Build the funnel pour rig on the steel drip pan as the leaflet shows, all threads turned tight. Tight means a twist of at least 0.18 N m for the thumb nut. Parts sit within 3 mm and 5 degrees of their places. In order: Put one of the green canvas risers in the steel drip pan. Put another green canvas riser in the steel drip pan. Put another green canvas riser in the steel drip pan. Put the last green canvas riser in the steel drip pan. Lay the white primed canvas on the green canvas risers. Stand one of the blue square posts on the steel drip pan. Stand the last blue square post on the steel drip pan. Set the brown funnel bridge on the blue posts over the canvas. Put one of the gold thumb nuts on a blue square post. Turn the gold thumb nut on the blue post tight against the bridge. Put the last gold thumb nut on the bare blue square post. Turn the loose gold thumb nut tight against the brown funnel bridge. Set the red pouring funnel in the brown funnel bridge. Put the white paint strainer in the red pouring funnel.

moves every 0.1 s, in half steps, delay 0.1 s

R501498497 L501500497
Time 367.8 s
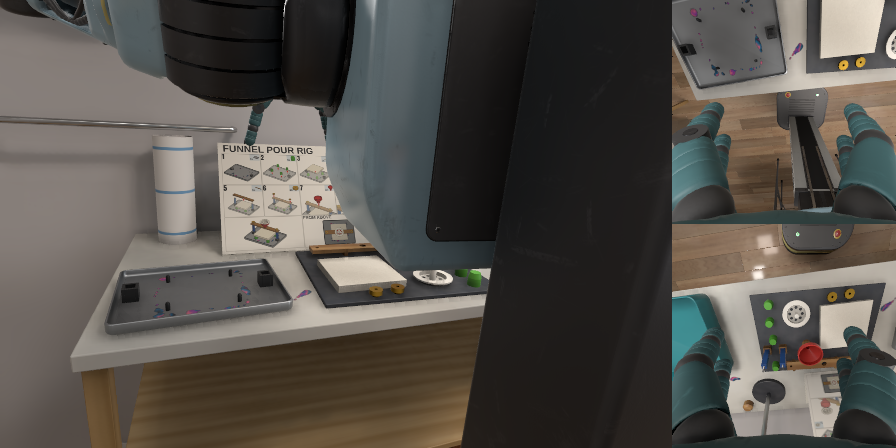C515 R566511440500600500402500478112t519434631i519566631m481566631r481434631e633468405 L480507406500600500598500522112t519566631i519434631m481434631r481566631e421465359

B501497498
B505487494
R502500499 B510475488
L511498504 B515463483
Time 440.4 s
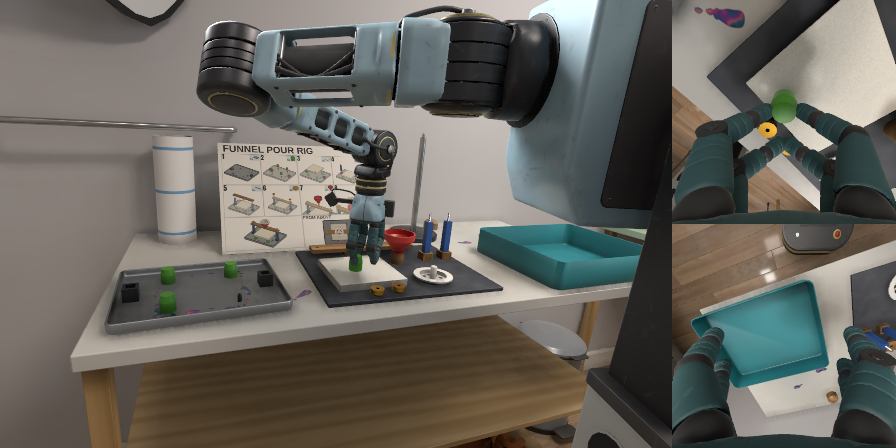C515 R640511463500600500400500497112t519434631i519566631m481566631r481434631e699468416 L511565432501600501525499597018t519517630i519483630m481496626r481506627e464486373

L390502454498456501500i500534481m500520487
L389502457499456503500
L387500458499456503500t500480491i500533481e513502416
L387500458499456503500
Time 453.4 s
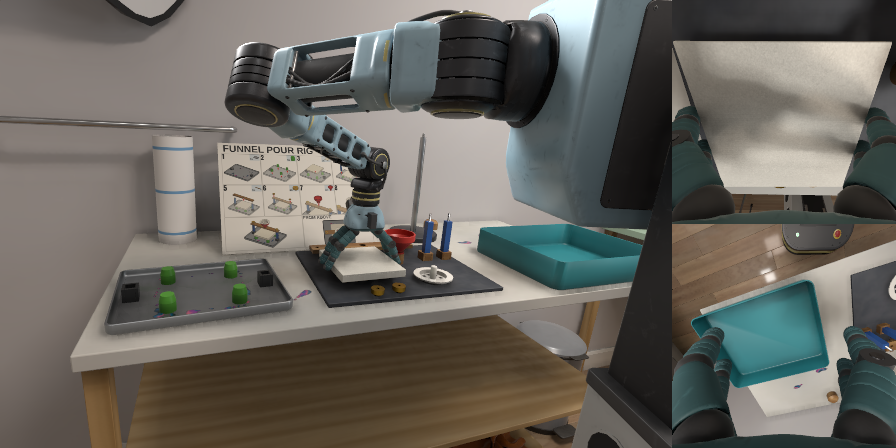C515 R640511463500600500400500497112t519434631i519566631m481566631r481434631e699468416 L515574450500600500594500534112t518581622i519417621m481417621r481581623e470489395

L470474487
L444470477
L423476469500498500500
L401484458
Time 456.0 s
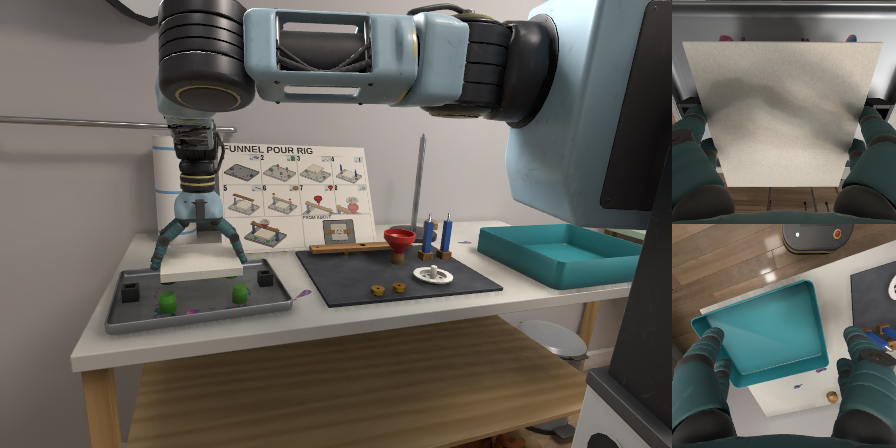C515 R640511463500600500400500497112t519434631i519566631m481566631r481434631e699468416 L437566421500600500592500538112t518575625i519424624m481424625r481574625e464485354

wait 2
L504508498
L504520498
L504526498r500491504
L504524498
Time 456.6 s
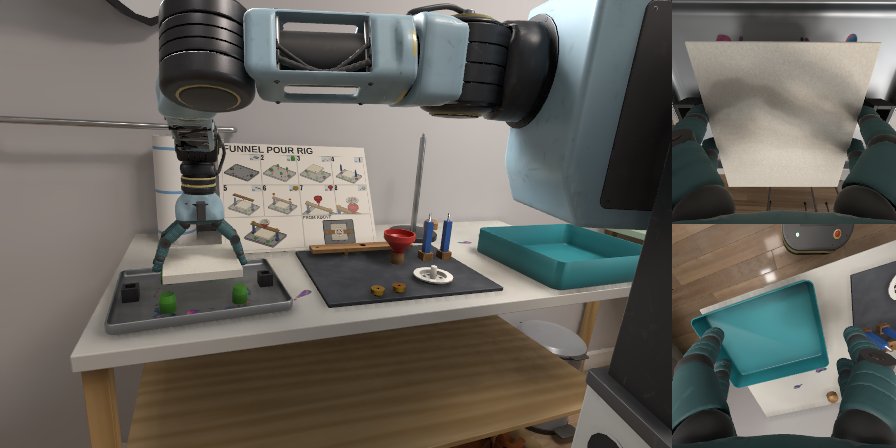C515 R640511463500600500400500497112t519434631i519566631m481566631r481434631e699468416 L437569421500600500592500539112t518574626i519425625m481425625r481573626e464485355

L504520498
L502514499
L502508499
L501506497
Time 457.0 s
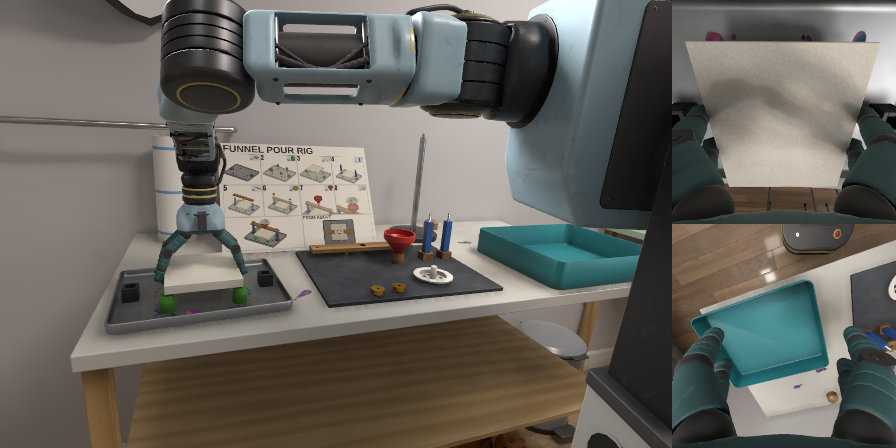C515 R640511463500600500400500497112t519434631i519566631m481566631r481434631e699468416 L437572421500600500592500539112t518573626i519425625m481425625r481573626e464485356

hold
Lt500497501
hold
Lr500491504
hold
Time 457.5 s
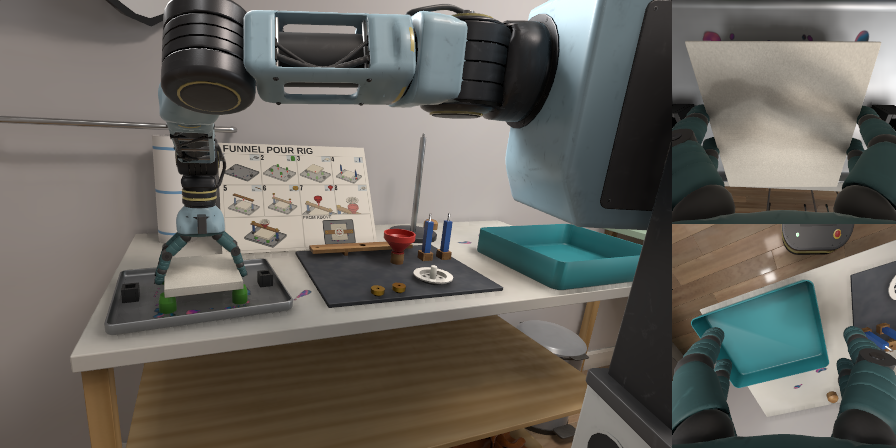C515 R640511463500600500400500497112t519434631i519566631m481566631r481434631e699468416 L437573421500600500592500539112t518573626i519425625m481425625r481573626e464485357

L502498499500500500500t500498501i500505502m500505502r500493503
Lt500499501i500502501m500502501r500498501
L502496499t500501499i500499499m500499499r500501499
Lt500503498i500496498m500496498r500503498
Lt500506497i500494497m500494497r500505497
L503494497t500516491i500486491m500485491r500515491
L503492497t500513492i500488492m500488492r500514492
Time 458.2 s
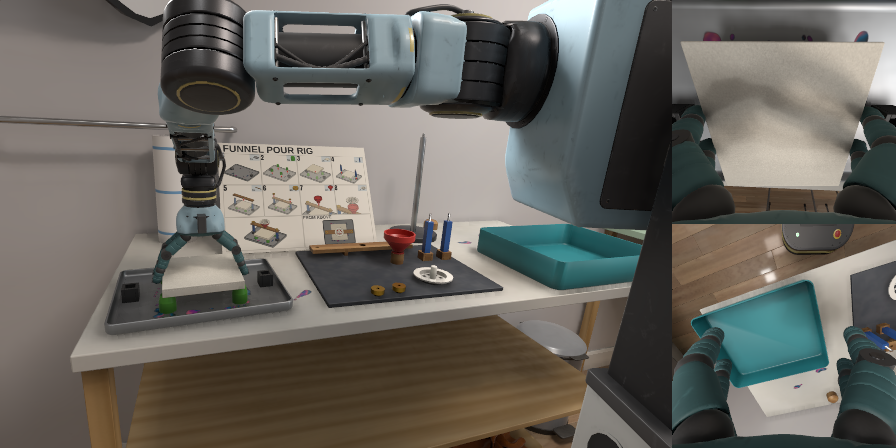C515 R640511463500600500400500497112t519434631i519566631m481566631r481434631e699468416 L437572421500600500592500539112t518581622i519418622m481418622r481580622e464485356

L501480497
L502466499t500503498
L502450499m500497498
L502442499
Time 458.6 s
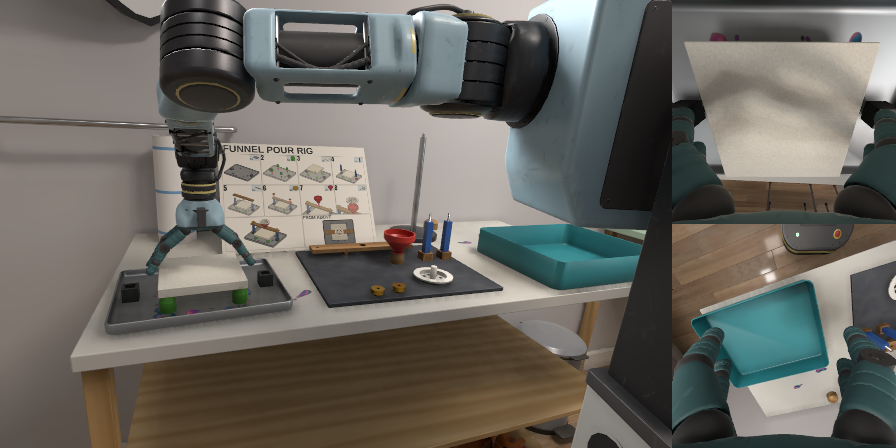C515 R640511463500600500400500497112t519434631i519566631m481566631r481434631e699468416 L437567421500600500592500538112t518590616i519413618m481413618r481589617e464485354

L501444497
L502456499r500501499
L502474499
L502488499
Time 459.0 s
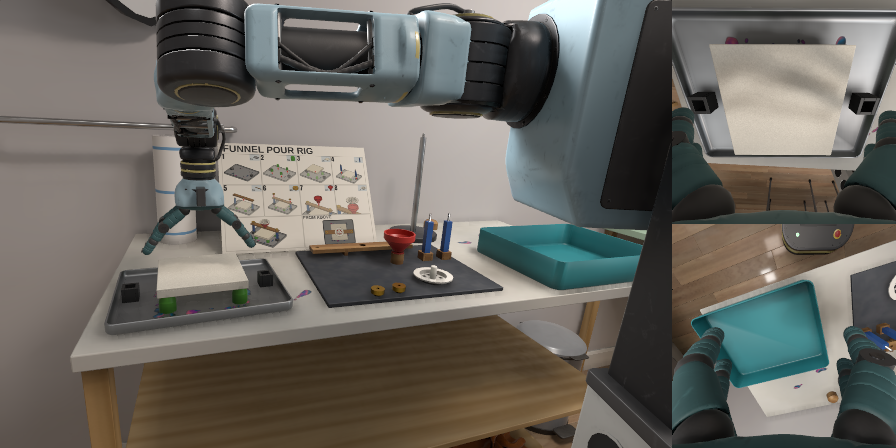C515 R640511463500600500400500497112t519434631i519566631m481566631r481434631e699468416 L437559421500600500592500539112t518590616i519413618m481410616r481589617e465484352

hold
hold
L526494510500492500500t500493504i500507504m500507504r500493504
L555492521500484500500t500487508i500513508m500513508r500487508e502506504
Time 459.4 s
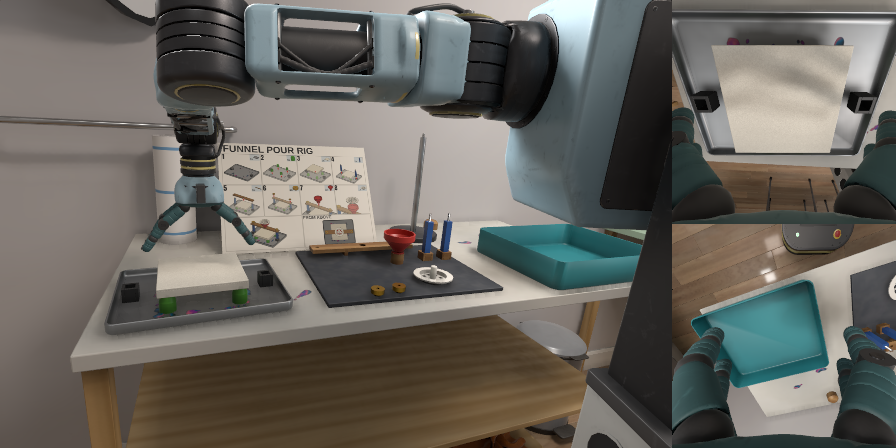C515 R640511463500600500400500497112t519434631i519566631m481566631r481434631e699468416 L438559421500600500592500540112t518589617i519414619m481411617r481588618e465484352

L589488537500474500500t500487508m500513508r500487508
L608484546500468500500t500488507i500511507m500512507r500489507
L619482552500464500500t500487508i500512507m500512508r500487508
L622482553502464499500t500489506i500511505m500512507r500488506
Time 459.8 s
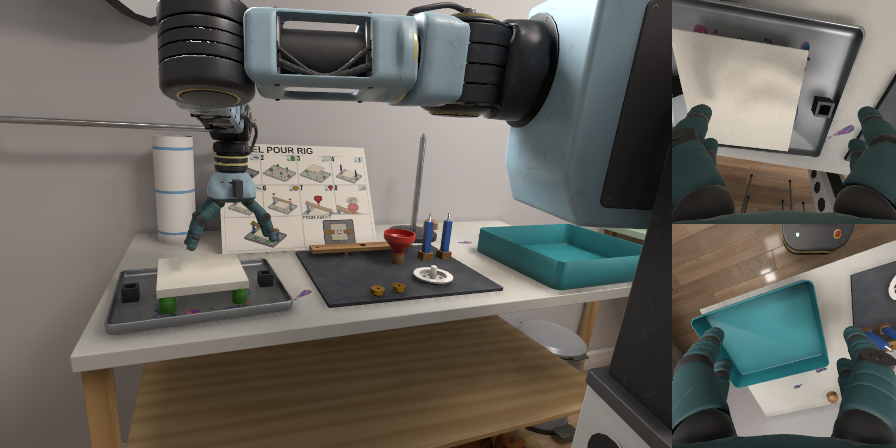C515 R640511463500600500400500497112t519434631i519566631m481566631r481434631e699468416 L455556429499600500583501556112t518573627i519428627m481426626r481573627e464484355

L625484554502462499500t500490504i500511504m500511505r500488504
L625484554501462497500t500489502i500510502m500512503r500489502
L625484554499462498500t500486501i500514501m500511501r500486501
L623484555499464498500t500488500i500512500m500512500r500487500
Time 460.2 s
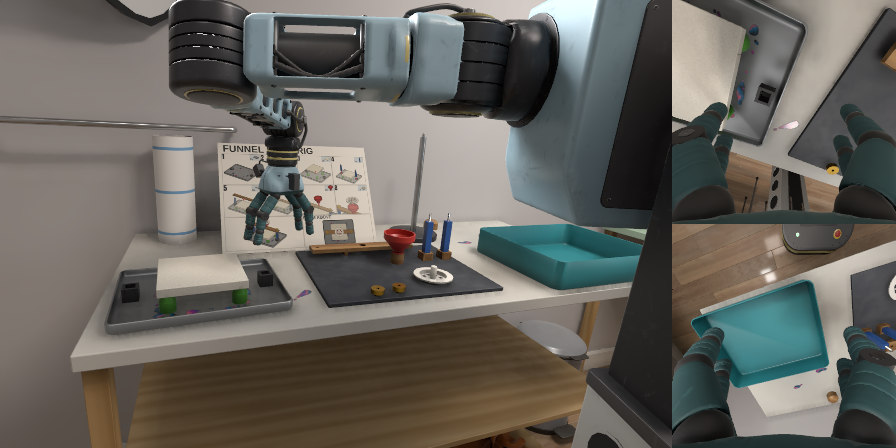C515 R640511463500600500400500497112t519434631i519566631m481566631r481434631e699468416 L477554439500600500568500573100t518558632i519441631m481440631r481559631e463484365

L623484555500464500500t500489500i500511500m500511500r500488500
L623482555502462499500t500489500i500511500m500511500r500489500
Re500500500 L623482555502462499500t500489500i500511500m500511500r500488500e518492601
L621482556501462497500t500489500i500511500m500511500r500488500
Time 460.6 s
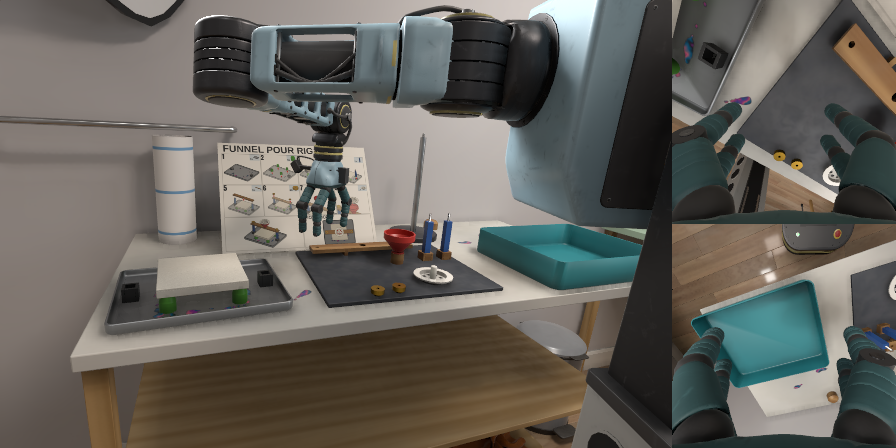C515 R640511463500600500400500497112t519434631i519566631m481566631r481434631e699468416 L499551449499600500549501587072t518543631i519455631m481453631r481545631e465484382

L621482556502462499500t500489500i500511500m500511500r500489500
L621484556502462499500t500489500i500511500m500511500r500488500
L621484556502462499500t500488500i500512500m500511500r500488500
L619484557501464497500t500495500i500512500m500512500r500489500
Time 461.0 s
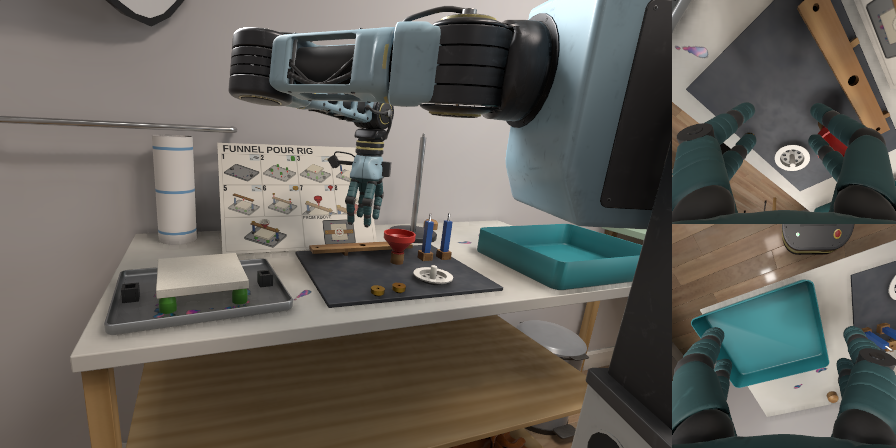C515 R640511463500600500400500497112t519434631i519566631m481566631r481434631e699468415 L521548460499600500528500596046t518530632i519467631m481465631r481531631e473482401

L619484557501464497500t500494500i500505500m500511500r500495500
L619484557502462499500i500505500m500506500r500496500e582488593
L618484555502462499500t500496499i500505499m500504499r500495499e588490586
L618482555502462499500t500499500i500503500r500498500
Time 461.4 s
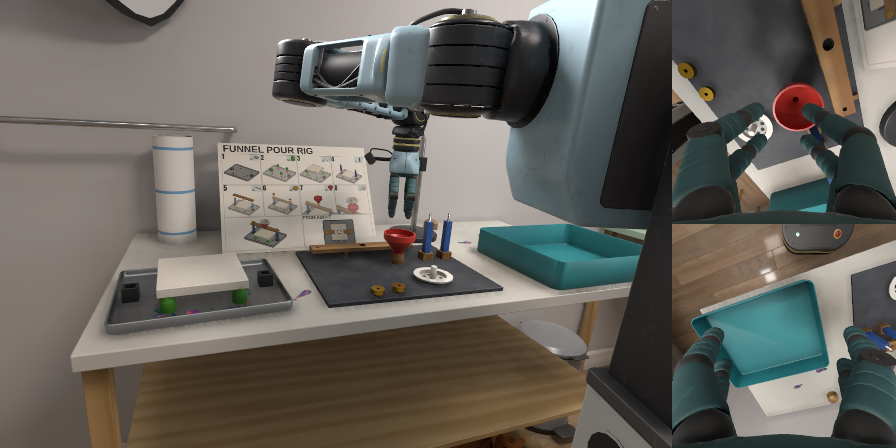C515 R640511463500600500400500497112t519434631i519566631m481566631r481434631e699468415 L542546470500600500505500600033t518524631i519475631m481474631r481525631e487481418

L616482556502462499500m500502500
L616484556502462499500r500501500
L615486557502464499500
L609492555502466499500
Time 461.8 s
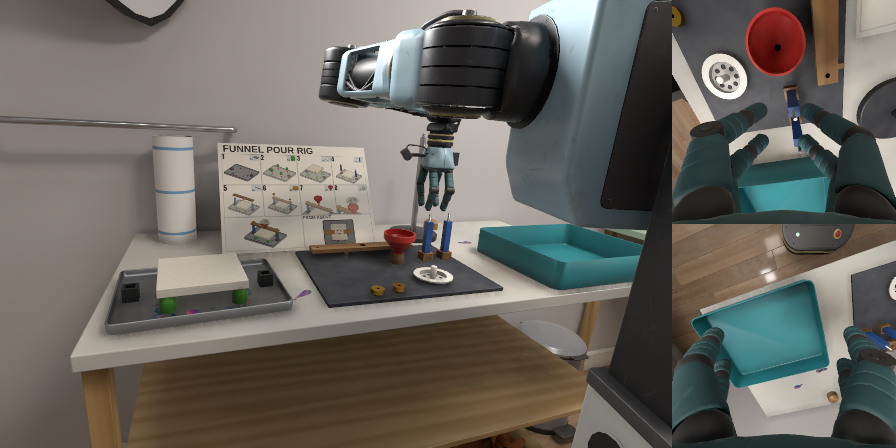C515 R640511463500600500400500497112t519434631i519566631m481566631r481434631e699468415 L563543481499600499482501598032t518524631i519476631m481476631r481524631e506481430

L587504543502472499500
L561516530502480499500
L531516515504488498500
hold
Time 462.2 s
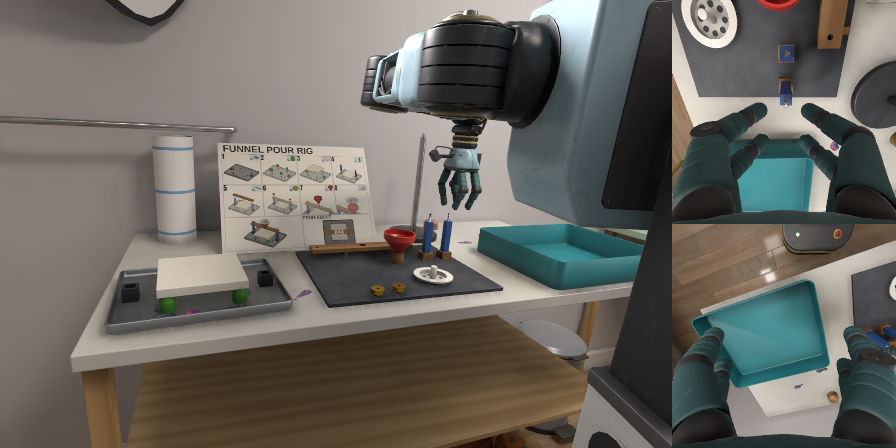C515 R641511463500600500400500497112t519434631i519566631m481566631r481434631e700468415 L576545487499600499469501595032t518524631i519476632m481476631r481524631e521482434

hold
hold
L497498499500500500500
hold
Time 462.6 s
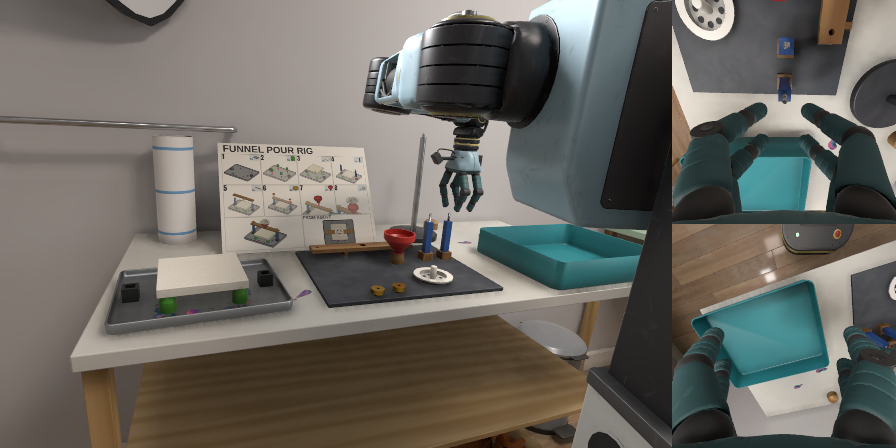C515 R640511463500600500400500497112t519434631i519566631m481566631r481434631e700468415 L576545487500600500468500595032t518524631i519476632m481476631r481524631e521483434

hold
L497522497500502500500
L497546497500504500500
L497572497
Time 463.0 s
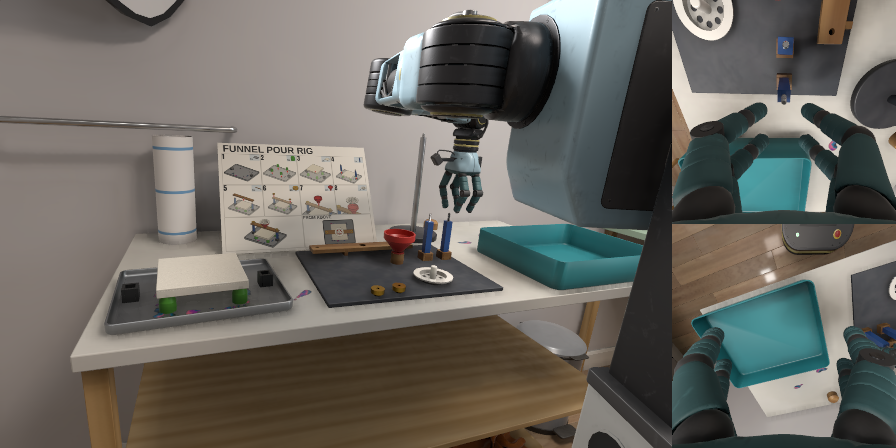C515 R640511463500600500400500497112t519434631i519566631m481566631r481434631e700468415 L576548487500600500469500595032t518524631i519476632m481476631r481524631e521484434

L499582498
L499574498
L498556496
L497530497
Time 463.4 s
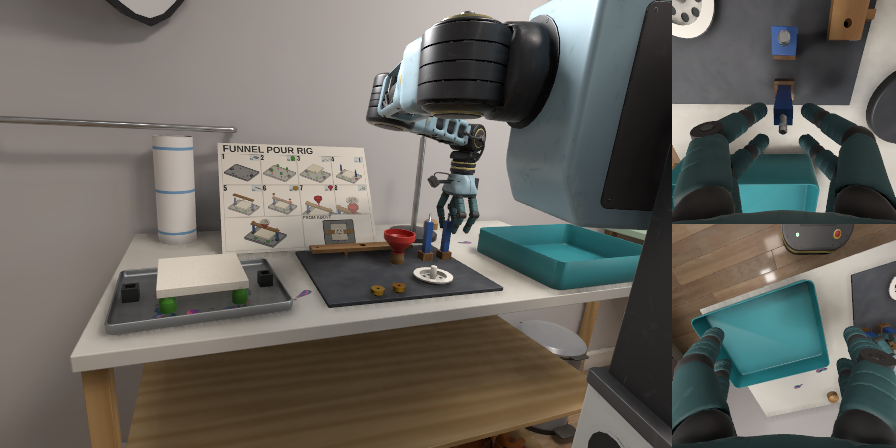C515 R640511463500600500400500497112t519434631i519566631m481566631r481434631e700468415 L576562488500600499469500595032t518524631i519476632m481476631r481524631e523490434

L498512496
hold
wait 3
L497500497
L494500496
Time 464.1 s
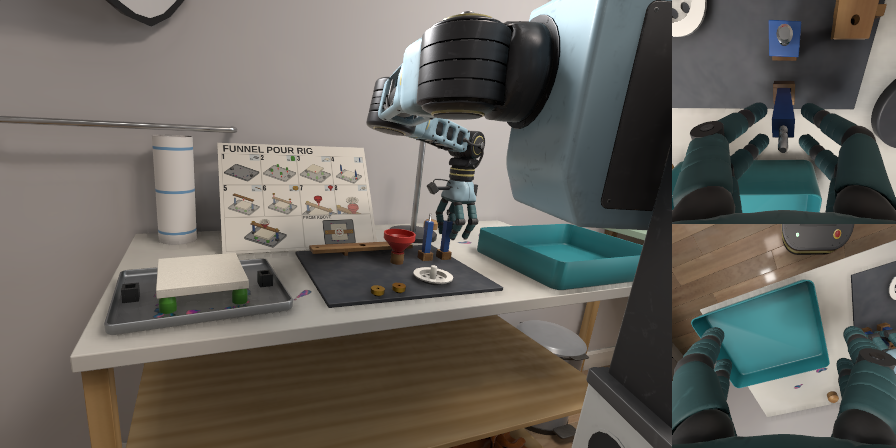C515 R640511463500600500400500497112t519434631i519566631m481566631r481434631e700468415 L576563488500600500469500595032t518524631i519476632m481476631r481524631e523491434

hold
L497498497
hold
hold
Lt500488500i500512500m500512500r500488500
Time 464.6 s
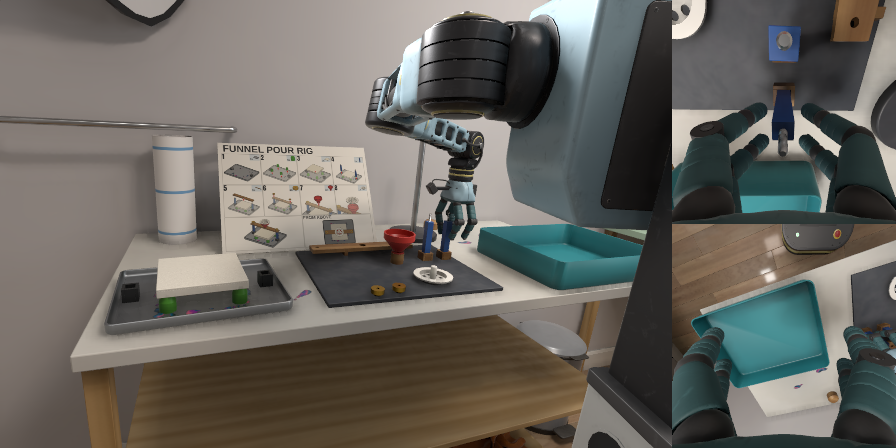C515 R640511463500600500400500497112t519434631i519566631m481566631r481434631e700468415 L576563487500600500469500595031t518524632i519476632m481476631r481524631e523491434

Lt500496499i500506499m500506499r500495499
Lt500495500i500505500m500504500r500496500
Lt500495500i500506500m500505500r500495500
Lt500495500i500505500m500505500r500496500
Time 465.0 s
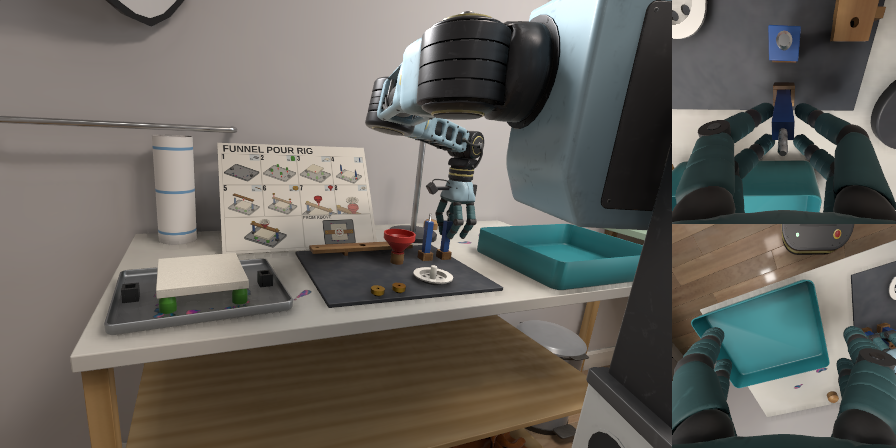C515 R640511463500600500400500497112t519434631i519566631m481566631r481434631e700468415 L576563487500600500469500595017t518517631i519484631m481483631r481517631e523491434

Lt500496500r500495500
Lt500496498i500506497m500504498r500496498
Lt500492497i500512495m500509496r500491496
Lt500488494i500519491m500515492r500486493
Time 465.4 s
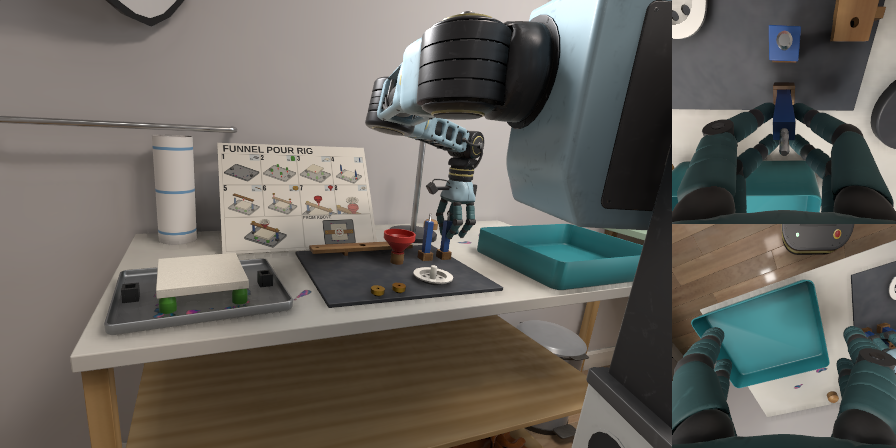C515 R640511463500600500400500497112t519434631i519566631m481566631r481434631e700468415 L576563487500600500469500595012t518514631i519486631m481490630r481511629e523491434

Lr500487494
Lt500488495i500519492m500510496
hold
hold
L499476498
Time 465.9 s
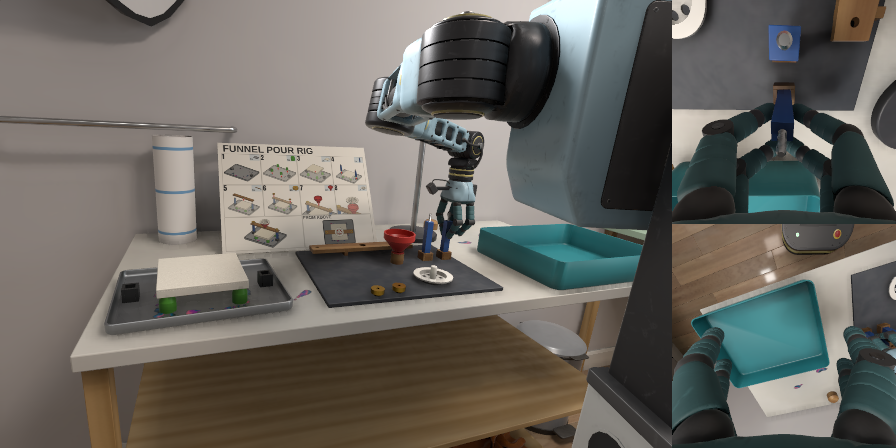C515 R640511463500600500400500497112t519434631i519566631m481566631r481434631e700468415 L576563487500600500469500595010t518513630i519486631m481495628r481507628e523491434

L499454498
L497430497
L496418495
L488398492
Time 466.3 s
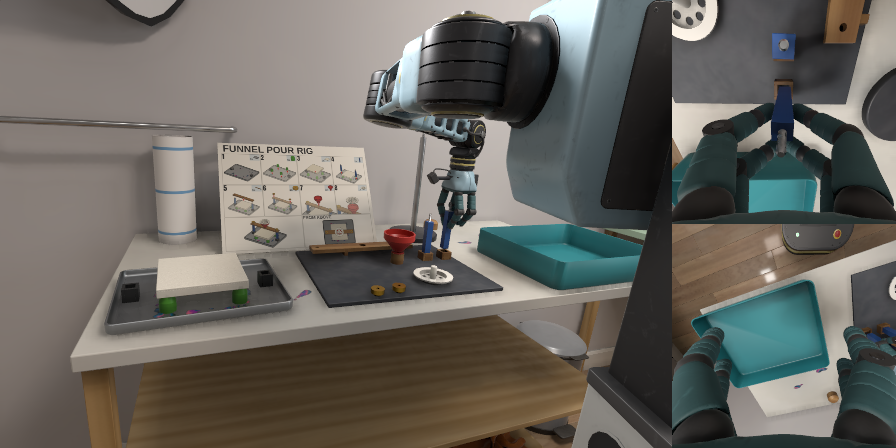C515 R640511463500600500400500497112t519434631i519566631m481566631r481434631e700468415 L576553487500600500469500595010t518513630i519486631m481495628r481507628e521486434

L477384488
L458380479
L441388469
L418408458
